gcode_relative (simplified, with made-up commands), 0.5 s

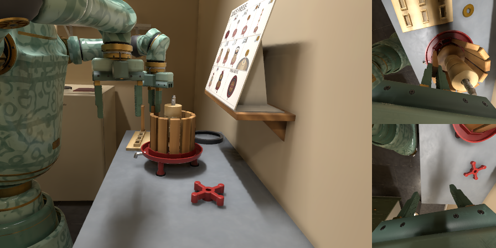R 394 -227 230, 4 -12 -99, 95 30 0, 76. L 472 28 191, 0 -1 -100, 88 -47 0, 11. Base. Camera 485 -851 362, 10 96 -24, 99 -10 4

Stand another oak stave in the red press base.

T2 G91 G1 X-0.2 Y-0.6 Z-12.0 A0.0 B0.0 C0.0 S0.0
